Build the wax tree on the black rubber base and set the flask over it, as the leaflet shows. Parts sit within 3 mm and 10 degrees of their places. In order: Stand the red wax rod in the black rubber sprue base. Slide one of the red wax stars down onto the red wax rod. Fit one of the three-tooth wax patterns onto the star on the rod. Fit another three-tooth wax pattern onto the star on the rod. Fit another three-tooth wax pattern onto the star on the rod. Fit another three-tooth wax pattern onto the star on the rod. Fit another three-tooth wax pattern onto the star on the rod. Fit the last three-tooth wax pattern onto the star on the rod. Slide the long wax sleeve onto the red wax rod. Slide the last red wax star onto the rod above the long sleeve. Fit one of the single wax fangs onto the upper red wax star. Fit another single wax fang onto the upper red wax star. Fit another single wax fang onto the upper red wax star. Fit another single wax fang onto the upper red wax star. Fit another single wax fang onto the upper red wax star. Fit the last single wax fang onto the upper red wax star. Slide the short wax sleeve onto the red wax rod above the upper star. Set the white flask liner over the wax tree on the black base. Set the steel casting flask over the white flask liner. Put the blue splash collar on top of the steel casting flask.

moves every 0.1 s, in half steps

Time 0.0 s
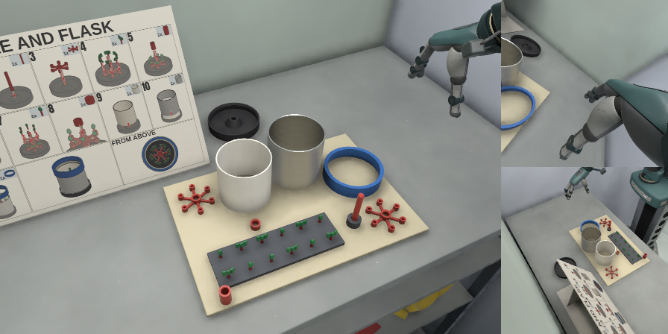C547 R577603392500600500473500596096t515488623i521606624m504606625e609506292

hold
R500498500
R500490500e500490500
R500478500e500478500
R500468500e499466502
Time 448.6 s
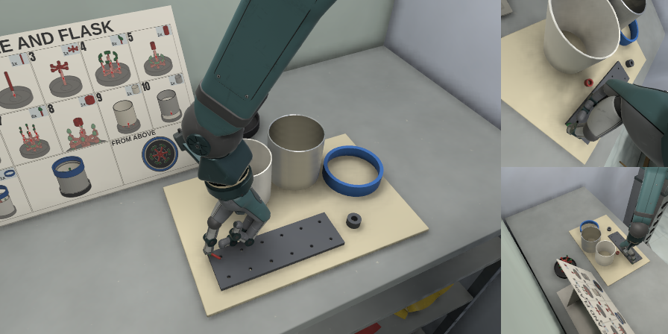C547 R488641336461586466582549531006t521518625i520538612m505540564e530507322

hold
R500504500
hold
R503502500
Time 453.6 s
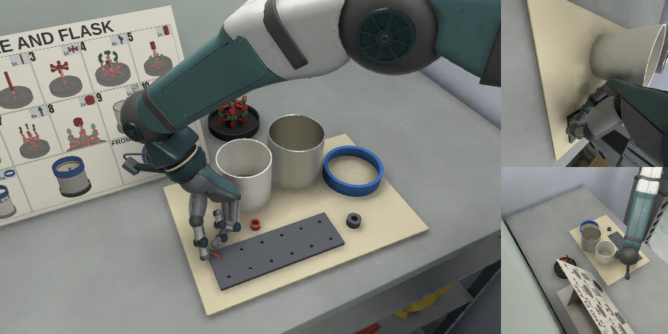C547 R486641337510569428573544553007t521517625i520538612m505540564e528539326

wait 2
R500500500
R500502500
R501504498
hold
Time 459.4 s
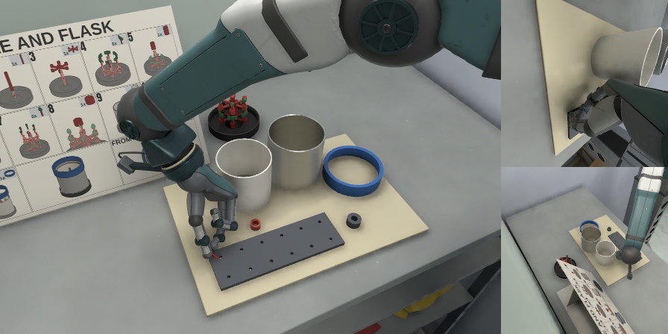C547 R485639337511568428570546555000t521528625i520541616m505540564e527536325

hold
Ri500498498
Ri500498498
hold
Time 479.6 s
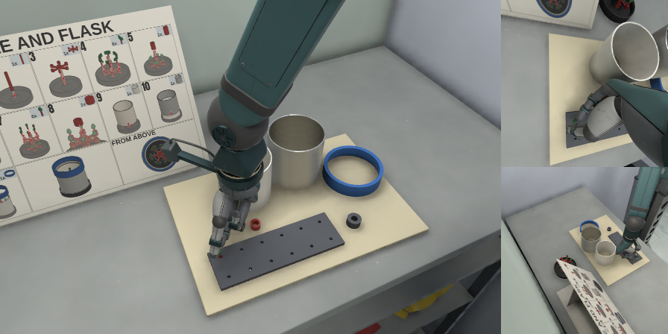C547 R487639337479580444528560575006t521519624i520539614m505540564e533503324

R500520500
R500518500500498500500
hold
R498504499
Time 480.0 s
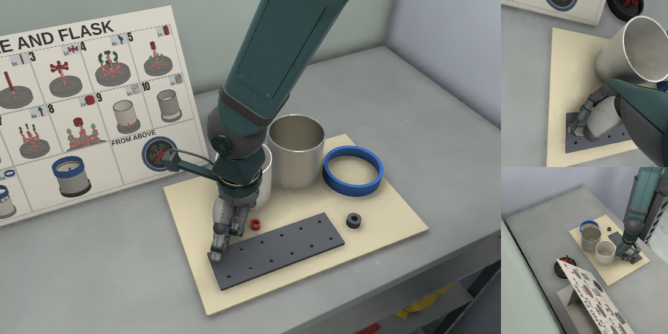C547 R487643337481580443526560576006t521519624i520539614m505540564e532506324

hold
hold
hold
Ri500501501
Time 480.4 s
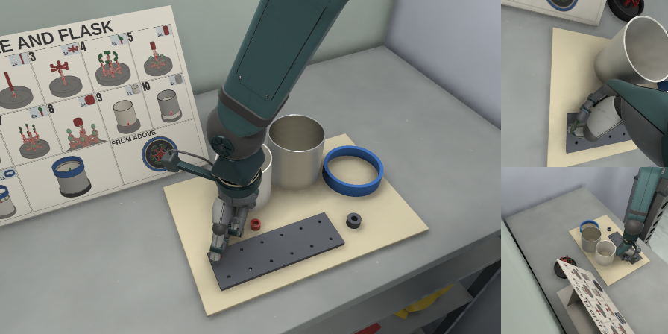C547 R487643337480580443526560576006t521519624i520539614m505540564e532506324

R501498498
hold
hold
hold
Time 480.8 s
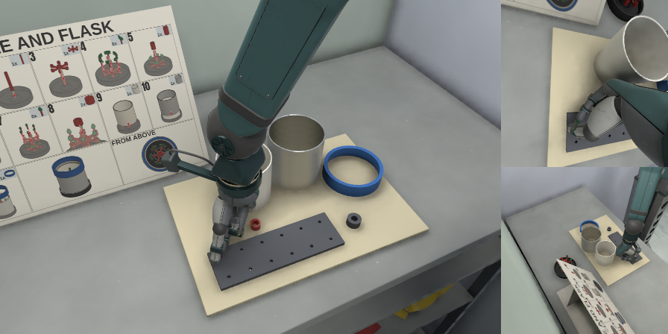C547 R487643337480580443526560576006t521519624i520540614m505540564e532506324

Ri500500499
Rt499502500
hold
hold
Rt500502500
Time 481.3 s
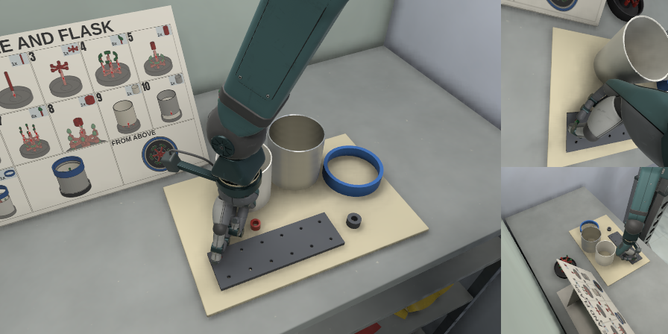C547 R487643337480580443526560576004t520521624i520540613m505540564e532506324

hold
Rt501502500
Ri500499500
hold
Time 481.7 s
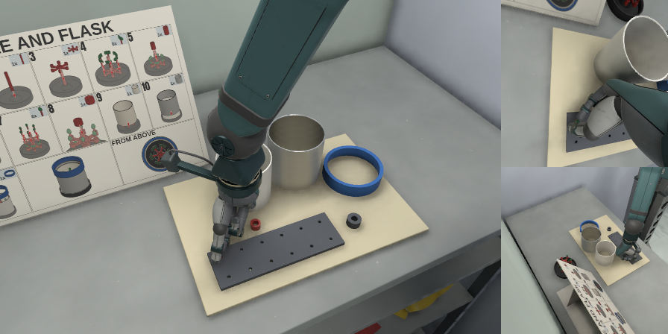C547 R487643337480580443526560576004t520521624i520540613m505540564e532506324

hold
hold
R503500500
R506500499
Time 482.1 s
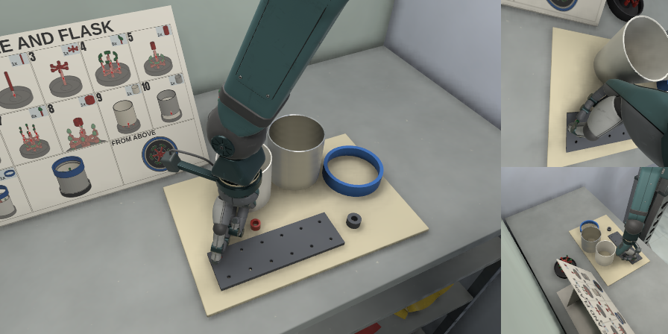C547 R487643337480580443526560576004t521521624i520540614m505540564e532506324

R504500501
hold
hold
hold
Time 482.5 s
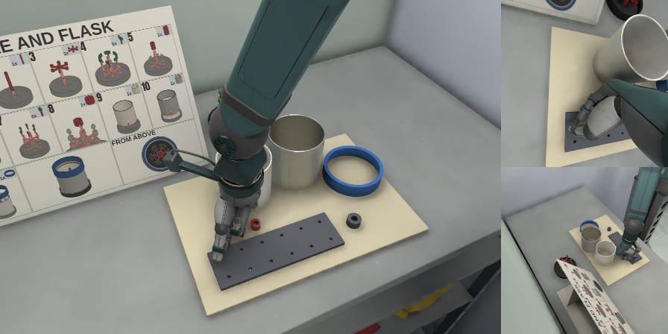C547 R488643337480580443526560576004t521521624i520540614m505540564e532506324

hold
hold
R500496500
R500492500
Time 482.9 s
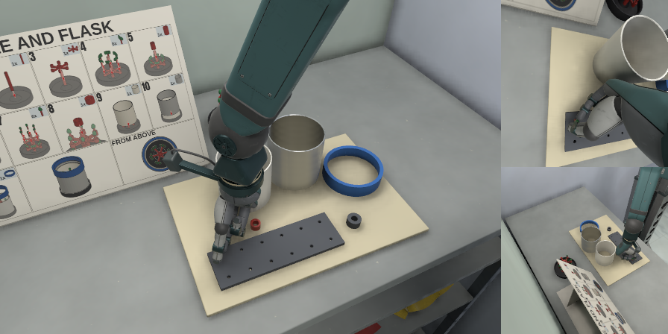C547 R488642337480580443526560576004t521521624i520540614m505540564e532506324

R500488500
R500484500
R502480501
R503476500
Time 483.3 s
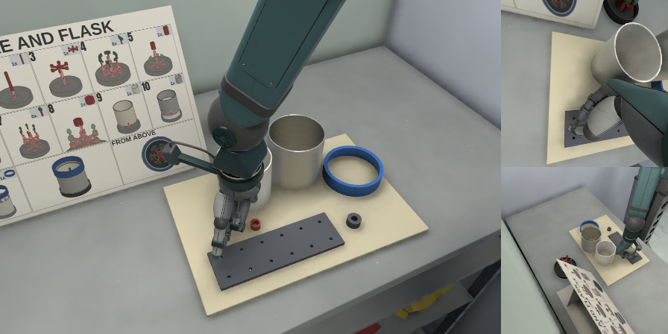C547 R488639337480580443526560576004t521521624i520540614m505540564e533503324

R501484498
hold
hold
hold
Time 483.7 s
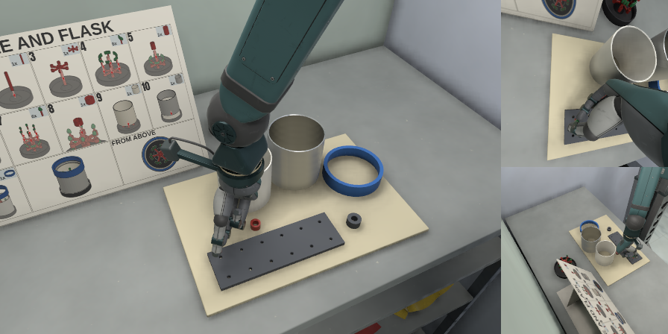C547 R488637337480580443526560576004t521521624i520540614m505540564e534501324

R498482499
R498462496500502500500
R498442493502504501500
R498430499502508504500
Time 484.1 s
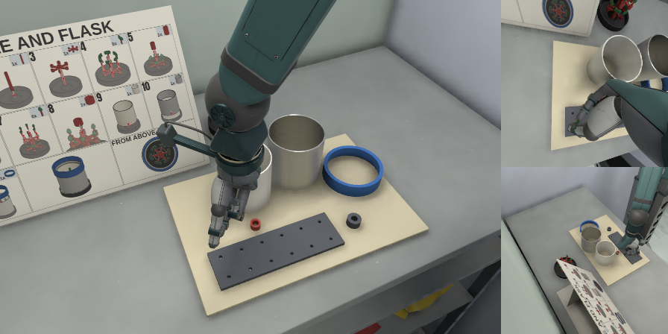C547 R487628336478580444527560575004t521521624i520540614m505540564e536496322

R500426531500512503500
R503434569502516501500
R504448599500518500500
R507462612500518500500
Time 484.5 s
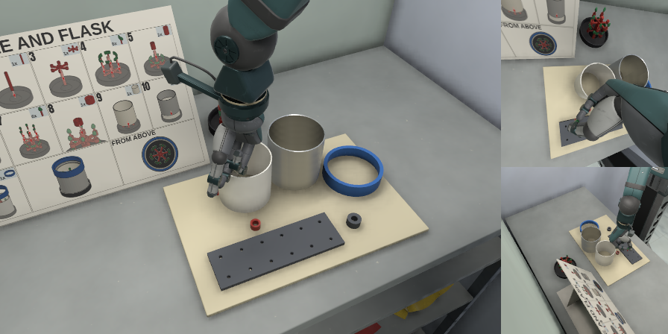C547 R488615351471580448535560572004t521521624i520540614m505540564e543488325

R507472617500516500500
R509480618500516500500
R509488618500516500500
R508494620500514500500
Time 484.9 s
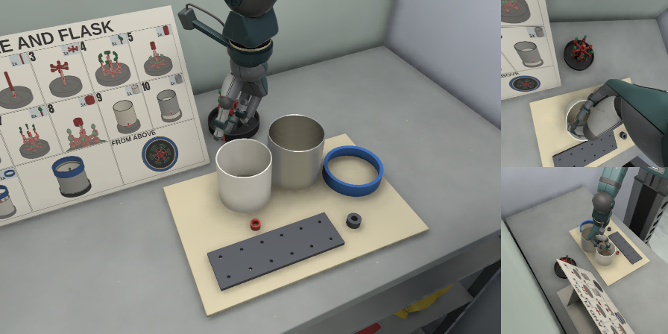C547 R489612373466580451542560568004t521521624i520540614m505540564e547492336

R509502618500514500500
R512508618502516501500
R515516618502514501500
R519522616502514501500
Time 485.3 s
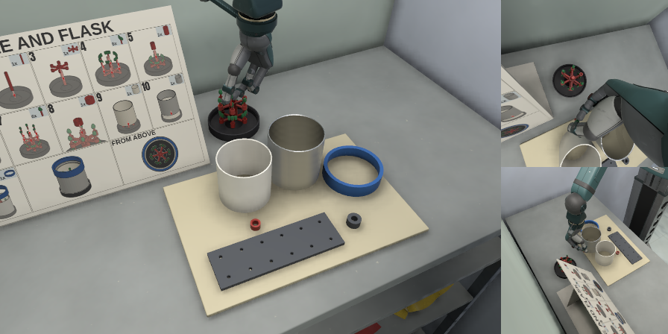C547 R492614402461580455550560563004t521521624i520540614m505540564e550505347

R522530609502512501500
R521534600502510501500
R518538582502508501500
R515538564502508501500
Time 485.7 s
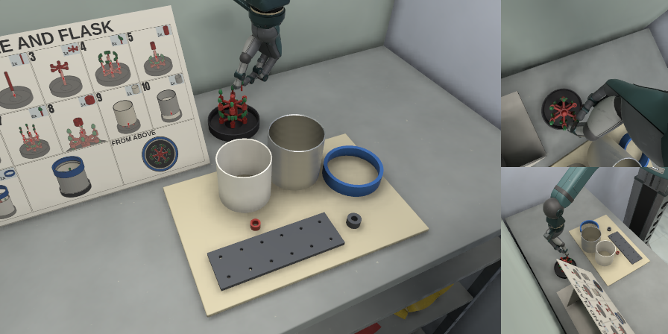C547 R496621421457580458554560559004t521521624i520540614m505540564e554525356

R510536539
R505530519
R501518508
hold
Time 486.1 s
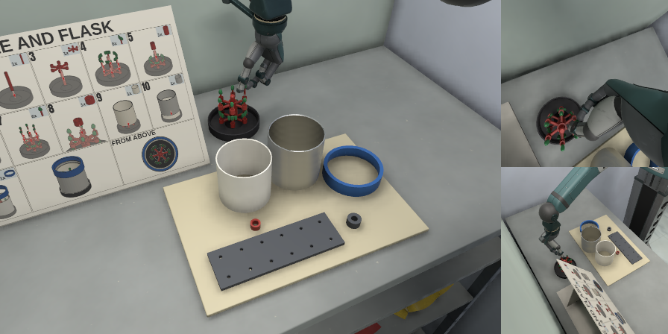C547 R498626425457580459555560559004t521521624i520540614m505540564e555539358

hold
hold
R498504499505502504500
R500508500508502506500
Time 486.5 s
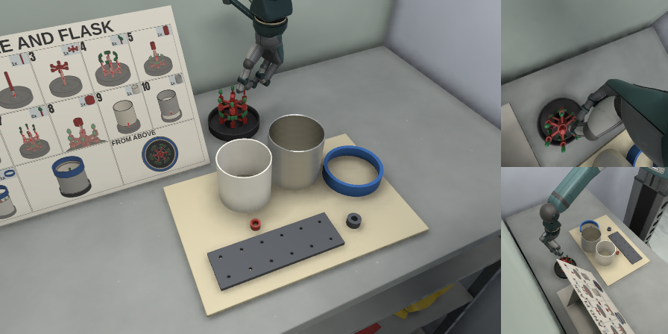C547 R497627425455580461554559560004t521521624i520540614m505540564e555537358

R500510500
R500510500
R500512500
R500508500
